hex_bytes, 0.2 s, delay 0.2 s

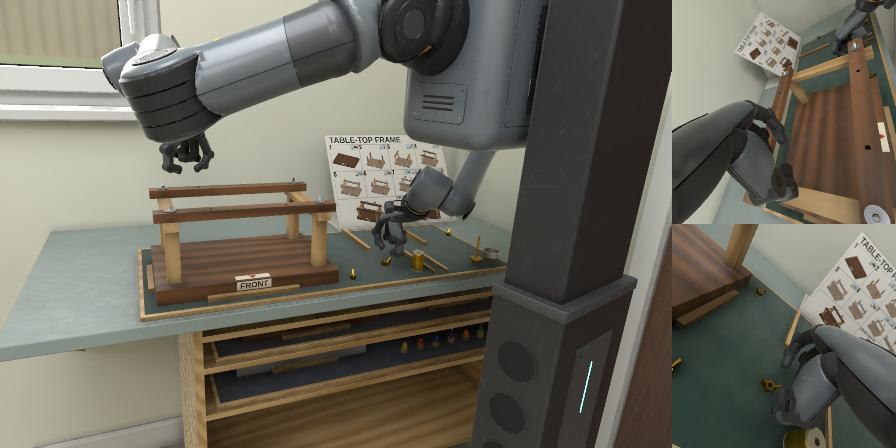R 143 390 1059, -2 100 6, -37 -7 93, 13, tips 18 26 108, 26 67 109, 6 44 75, -13 40 66. L -295 194 948, 0 100 -1, -53 -1 -85, 14, tips 17 -25 108, 26 -67 109, 6 -44 75, -13 -40 67. Base. Camera 432, 1 29 96, 100 -4 0

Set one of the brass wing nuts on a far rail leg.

8067FC83E800800800DB9800800800800800800800800800800800800800800800800800800D96800800800800800800800800800800800800800800800
